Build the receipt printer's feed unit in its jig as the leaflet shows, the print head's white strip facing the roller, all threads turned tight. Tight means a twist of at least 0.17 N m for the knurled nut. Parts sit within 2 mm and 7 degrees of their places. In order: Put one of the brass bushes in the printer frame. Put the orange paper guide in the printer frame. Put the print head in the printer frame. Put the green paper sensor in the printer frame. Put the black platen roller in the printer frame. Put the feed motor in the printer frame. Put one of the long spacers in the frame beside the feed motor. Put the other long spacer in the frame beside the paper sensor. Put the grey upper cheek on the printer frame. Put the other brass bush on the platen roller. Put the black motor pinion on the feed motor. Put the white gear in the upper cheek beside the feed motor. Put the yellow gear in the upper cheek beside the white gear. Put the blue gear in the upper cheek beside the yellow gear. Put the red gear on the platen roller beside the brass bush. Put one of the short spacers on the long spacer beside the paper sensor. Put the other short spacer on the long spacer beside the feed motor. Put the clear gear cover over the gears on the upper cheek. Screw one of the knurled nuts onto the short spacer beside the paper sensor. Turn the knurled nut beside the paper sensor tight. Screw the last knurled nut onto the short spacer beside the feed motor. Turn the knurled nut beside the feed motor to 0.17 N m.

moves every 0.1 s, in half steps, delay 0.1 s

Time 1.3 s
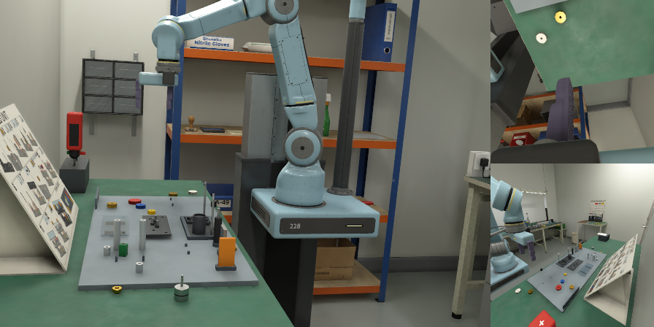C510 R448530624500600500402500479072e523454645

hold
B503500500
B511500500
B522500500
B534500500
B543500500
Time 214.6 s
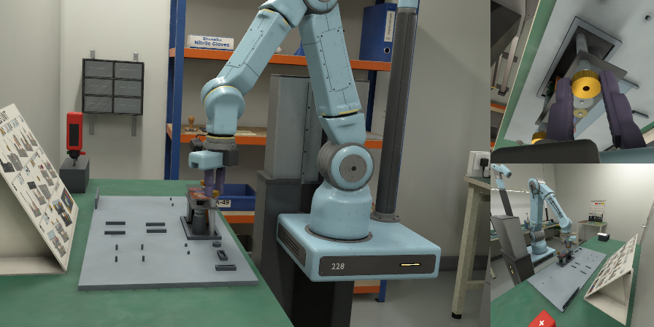C510 R490568536500600501431500428023e535454561

R505502491500604500500
R502502490500604500500
R501502492500604500500
R500502490500606500500
R497502490500604500500
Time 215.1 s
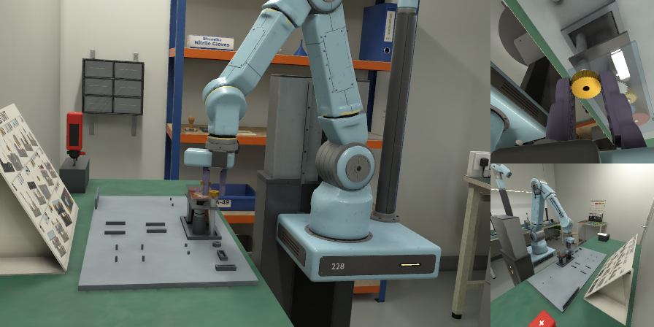C510 R490568534500600501401500516023e537454557

R495502491500604500500
R494502492500606500500
R492502494500610500500e495502488
R491502495500610500500
R489502496500610500500
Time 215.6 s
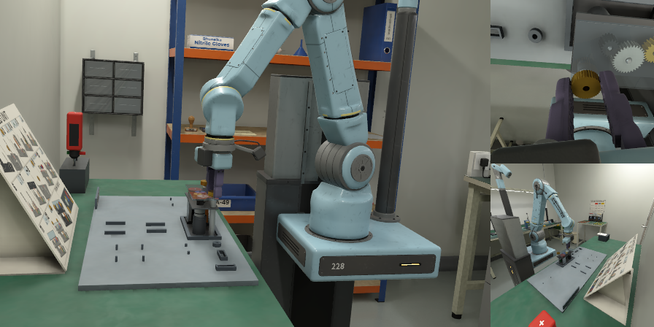C510 R489568531500600501459500591023e537454553

R489502499500612500500
R488502502500612500500
R488502505500614500500
R489502506500616500500
R491502508500614500500
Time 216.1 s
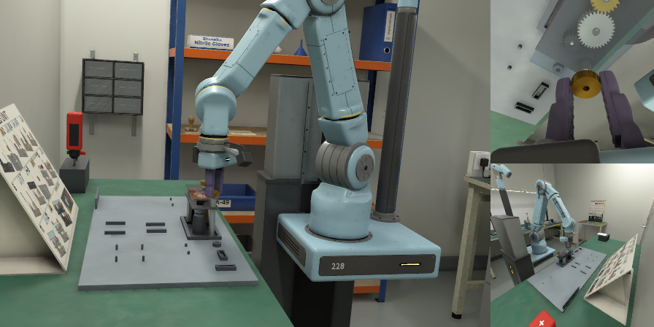C510 R486568532500600501559499581023e537455548

R492502509500614500500
R496502511500616500500e503502487
R497502513500614500500e504502489
R500502513500614500500e507502484
R502502512500616500500e510502481
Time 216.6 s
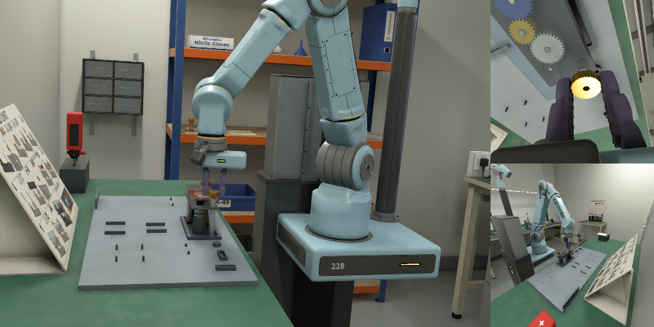C510 R485568534501600500599500488023e538456544

R505502512500616500500e512502480
R508502509500614500500e513502479
R509502508500612500500e515504474
R511502507500612500500e517506470
R508502504502598499500e518510459
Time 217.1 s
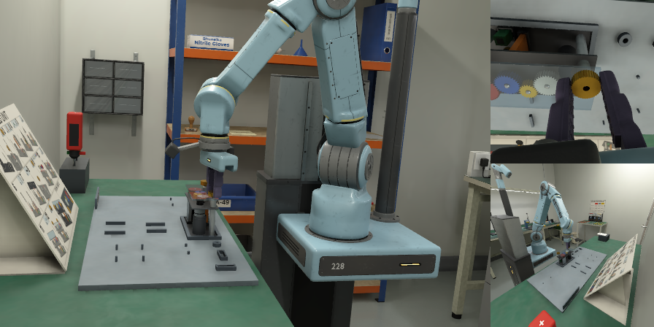C510 R486568537500600500538500407023e541457539

R507502502502576499500e520516442
R506500501501546502500
hold
hold
hold
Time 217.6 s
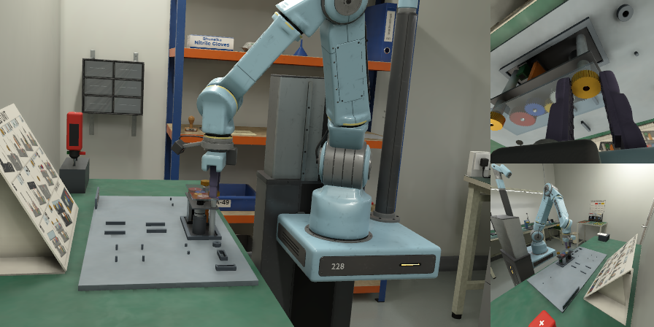C510 R488568537500600500491500400023e545459530

R497502503500474500510e495502494
R493502504500444500506
R488502502502414499500
R487498497500396500500
R489498493500386500500
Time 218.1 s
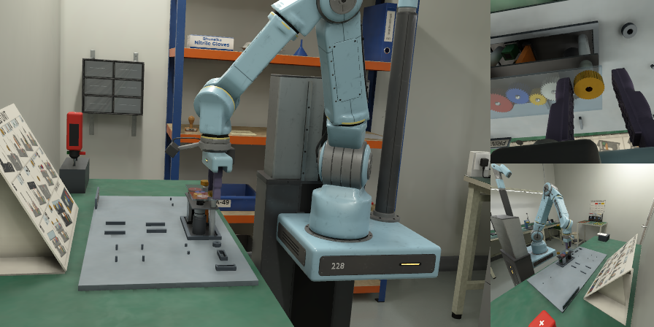C510 R486568537500600501538501408033e543458532

R491500492500386500500
R491500489500384500500
R494500487500386500500
R499500486500386500500
R500500484502386499500
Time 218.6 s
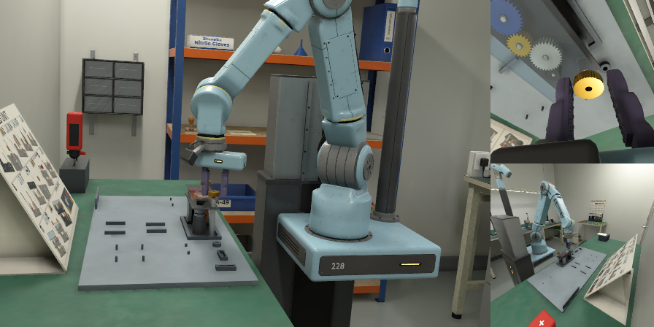C510 R484568535500600501599500490029e539457540

R503500487502388499500
R505500488499386498500
R510500490499384498500
R511500491500386500500
R513500494500386500500
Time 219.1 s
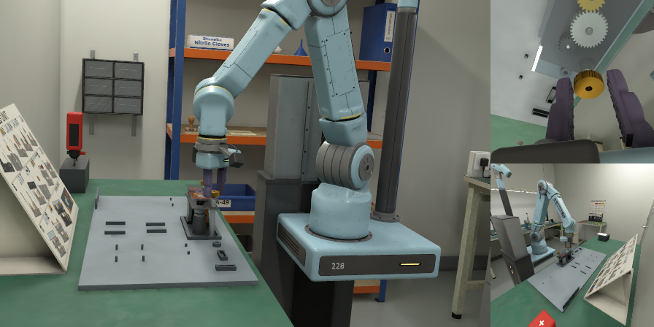C510 R485568531501600501556499583029e537456545

R513500497500386500500
R513500500500390500500
R513500503500390500500
R512500505500394500500
R511500507500396500500
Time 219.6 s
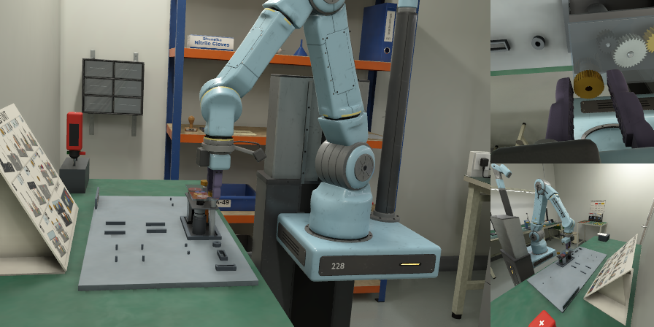C510 R489568531500600501457500590029e537455550

R509500508500396500500
R506500511500394500500e499498524
R505500512500398500500e499498524
R503500513500400500500
R502500512500400500500
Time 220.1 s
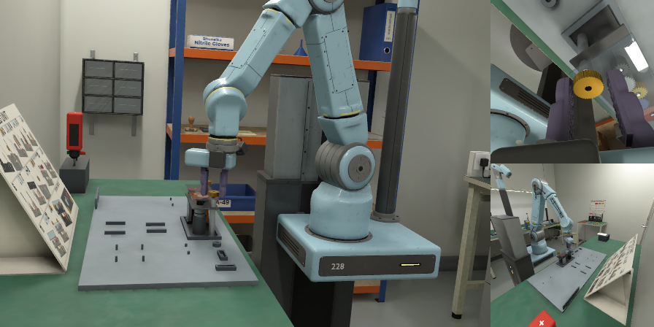C510 R491568534500600501401500515029e537454555

R499500511500402500500
R495500512500400500500
R493500511499400498500
R492500509499400498500
R491500508500400500500
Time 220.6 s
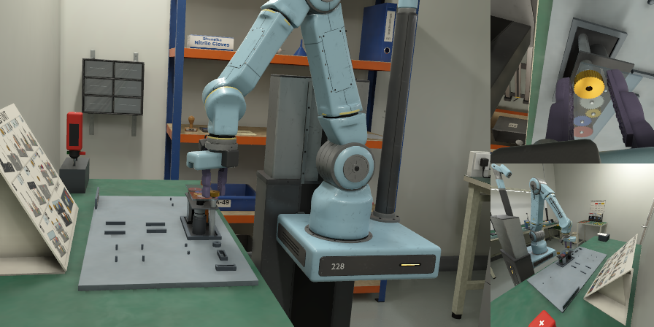C510 R490568537501600501429501429029e536454559

R488500505500398500500
R488500502500404500500
R490500500500420500500
R493500498500444500491
R496500498500474500500
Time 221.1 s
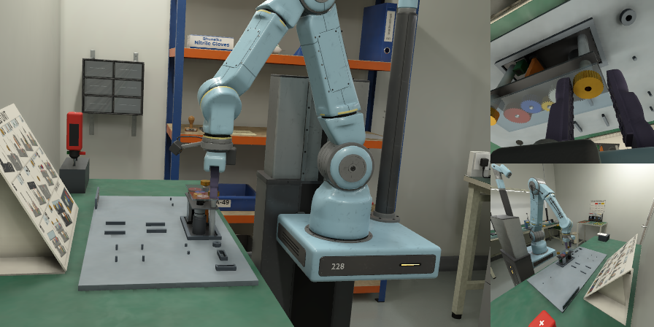C510 R487568537500600501506501400029e534454562

R502500499500506500500
R504500499500536500491
R507500499500564500500
R509500498500586500500
R510500497500598500504
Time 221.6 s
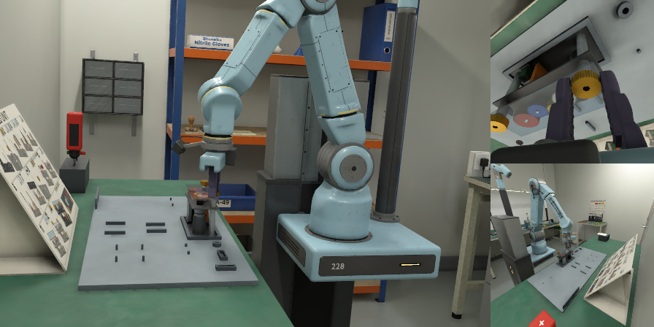C510 R488568537500600501478501402023e534454561

R511500494500604500500
R509500492500604500500
R508500491500604500500
R505500491500602500500
R504500489500604500500e502500493
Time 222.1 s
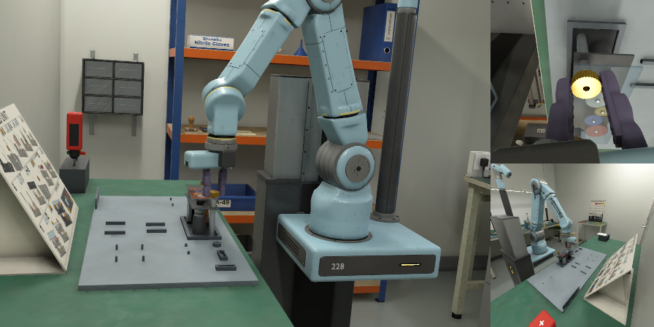C510 R490568535501600501407501463024e537454557

R501500489500606500500
R498500488500602500500
R497500490501604502500
R494500489501604502500
R492500491500604500500
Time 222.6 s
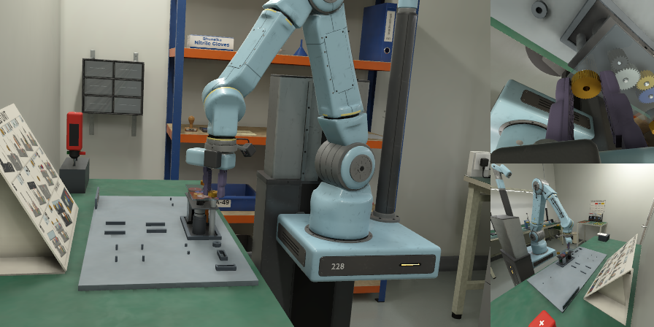C510 R490568533500600501417500556024e537454554

R491500492500604500500
R491500495500606500500
R489500496500610500500
R489500499500612500500
R488500502500612500500
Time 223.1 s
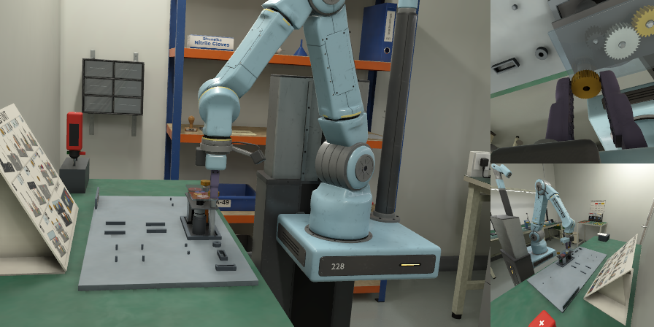C510 R487568531501600501503499600024e537455549

R488500505500614500500
R489500506500614500500
R492500509500614500500e501502486
R495500509501612502500e503502487
R497500513500614500500
